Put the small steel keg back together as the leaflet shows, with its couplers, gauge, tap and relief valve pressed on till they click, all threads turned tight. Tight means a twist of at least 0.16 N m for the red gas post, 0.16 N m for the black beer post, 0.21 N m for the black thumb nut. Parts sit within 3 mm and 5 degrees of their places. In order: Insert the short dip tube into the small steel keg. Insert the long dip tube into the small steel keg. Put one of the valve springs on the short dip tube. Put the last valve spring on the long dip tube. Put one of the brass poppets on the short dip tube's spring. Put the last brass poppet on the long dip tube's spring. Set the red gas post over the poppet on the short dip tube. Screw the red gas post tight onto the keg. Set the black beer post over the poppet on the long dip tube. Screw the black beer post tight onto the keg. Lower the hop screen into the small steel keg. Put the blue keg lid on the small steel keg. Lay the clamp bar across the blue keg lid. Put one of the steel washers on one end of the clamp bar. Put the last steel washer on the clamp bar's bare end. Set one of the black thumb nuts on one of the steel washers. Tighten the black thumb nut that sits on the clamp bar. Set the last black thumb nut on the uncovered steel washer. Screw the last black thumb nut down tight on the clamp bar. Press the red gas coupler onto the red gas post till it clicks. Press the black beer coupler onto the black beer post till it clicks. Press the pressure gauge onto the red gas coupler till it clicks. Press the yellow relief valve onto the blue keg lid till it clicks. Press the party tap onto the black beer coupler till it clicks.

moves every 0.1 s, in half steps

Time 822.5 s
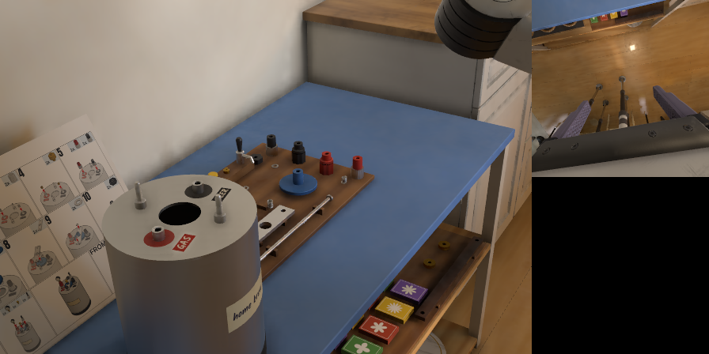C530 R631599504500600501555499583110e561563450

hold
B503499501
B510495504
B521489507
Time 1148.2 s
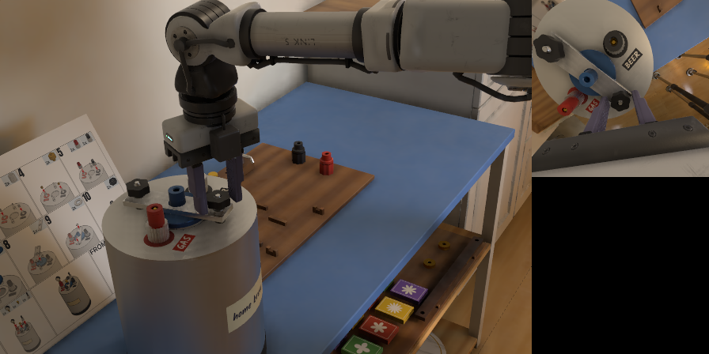C530 R479623444499600501583500556041e562557407

hold
R500500500500500500500
hold
hold
R500500500500500500460
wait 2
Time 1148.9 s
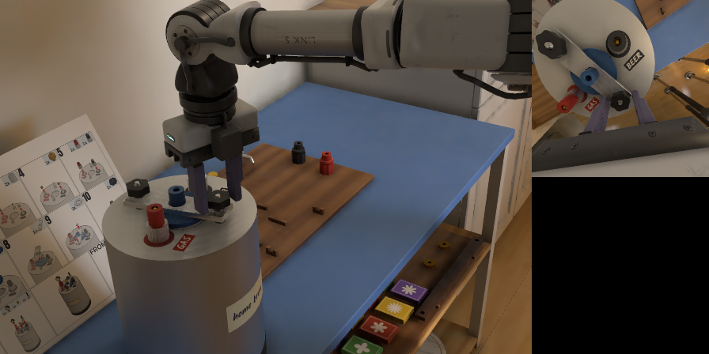C530 R479623445499600501582500558041e562557407

hold
hold
hold
R500500500500508500500
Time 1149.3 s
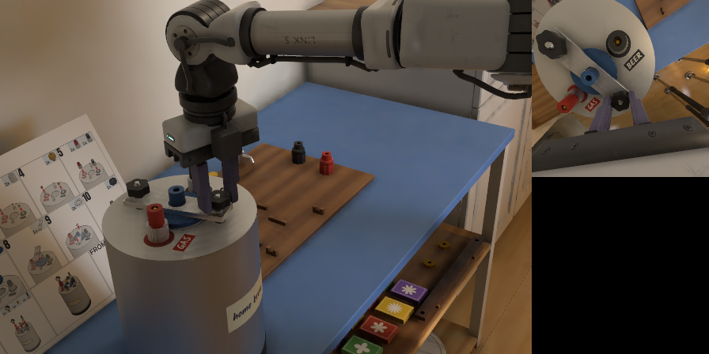C530 R479623445499600501582500557030e562557407

R500500500500544500500
R500500500500584500500
R500500500500604500500
R500500500500608502500
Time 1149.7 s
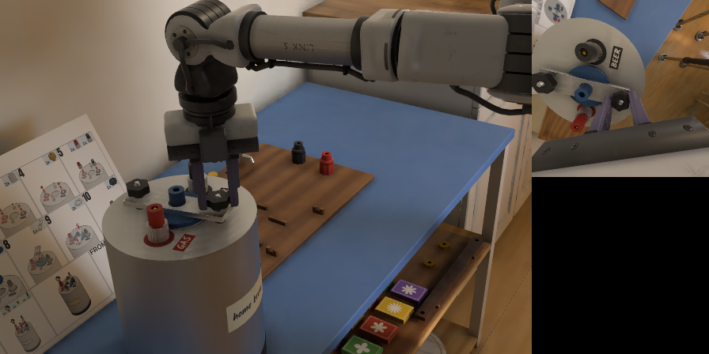C530 R479623445499600501600501503030e562560406

R500500500500610502500
R500500500500610502500
R500500500500610502500
R500500500500610502500
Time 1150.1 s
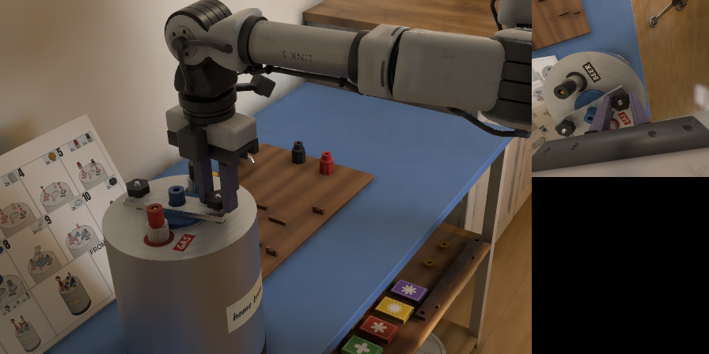C530 R479623444500600500572500431030e561566404

R500500500500610502500
R498500500502610502500e495532493
R498500500502610502500
R498500500502610502500
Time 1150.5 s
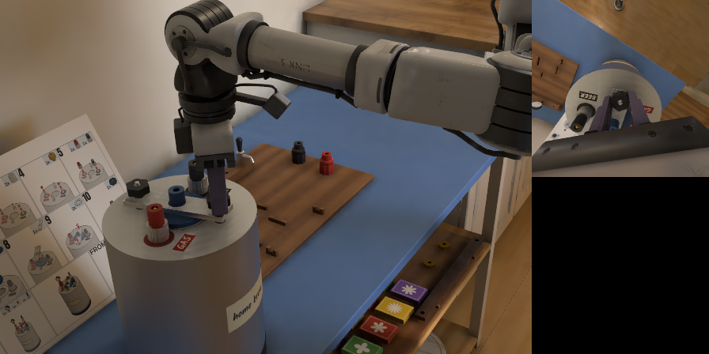C530 R479623444500600500502500400030e560572403

R498500502502610502500
R498500502502610502500
R498500502502610502500
R498500502502608502500
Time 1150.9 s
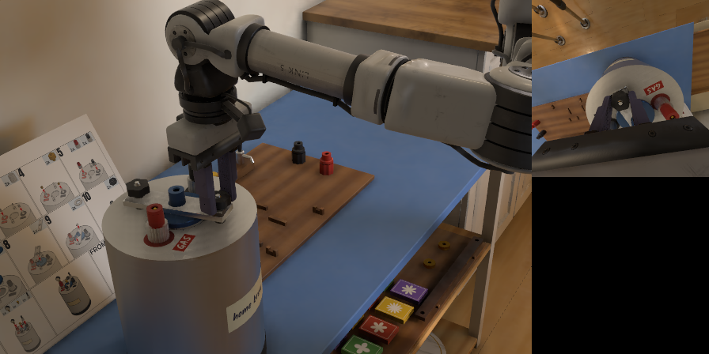C530 R479623444500600500431500428030e559575402

R498500502502608502500
R500500502502610500500
R500500502502610500500
R500500502502610500500
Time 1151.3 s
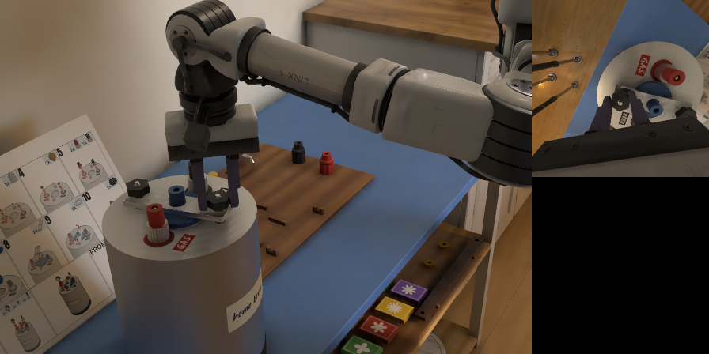C530 R479623444499600500400499497030e559579402

R500500502502610500500e500502500
R500500502502610500500e504488500
R500500502502610500500
R500500502502610500500
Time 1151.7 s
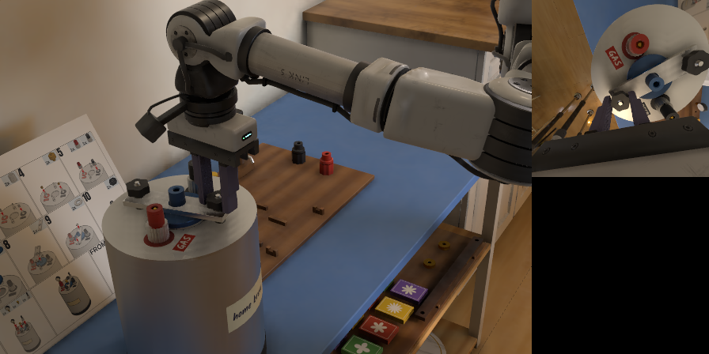C530 R479623444499600500427499569030e559578402

R500500502500610500500
R500500502500610500500
R500500502500610500500
R500500502500602500500
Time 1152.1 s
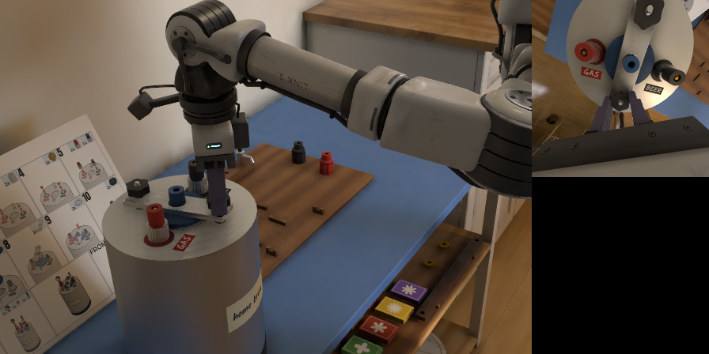C530 R479623444499600501497499600030e558582402

R500500502500566500500
R500500500500526500500
hold
hold
R500500500500500500511
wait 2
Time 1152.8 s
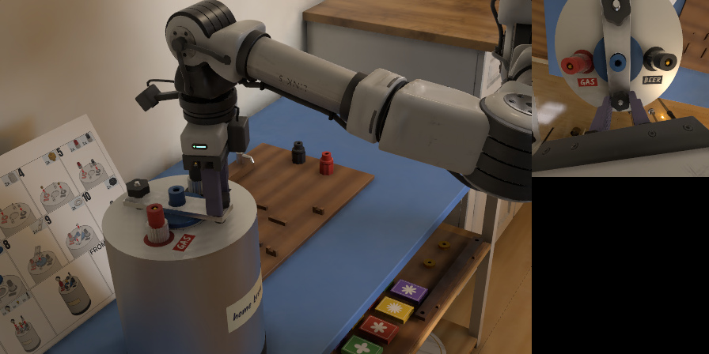C530 R479623444499600501517499599030e558583402

hold
hold
hold
R500500500500492500500
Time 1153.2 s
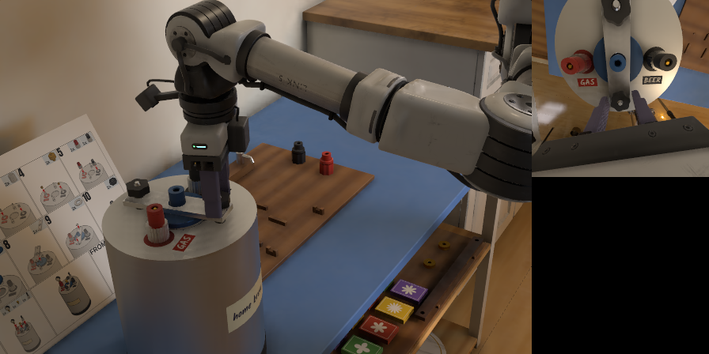C530 R479623444499600501516499599041e558583402

R500500500500456500500
R500500500500416500500e510460501
R500500500500396500500e510450503
R502498500500390500500
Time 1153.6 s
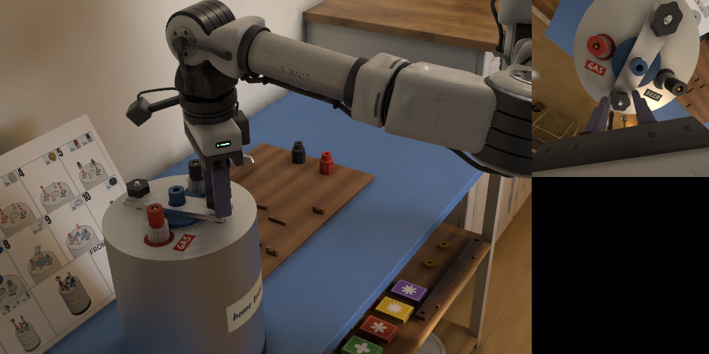C530 R479623444499600500459499591041e559577402

R500500500502390500500
R500502500502390500500
R500500500502390498500
R500498502500390498500
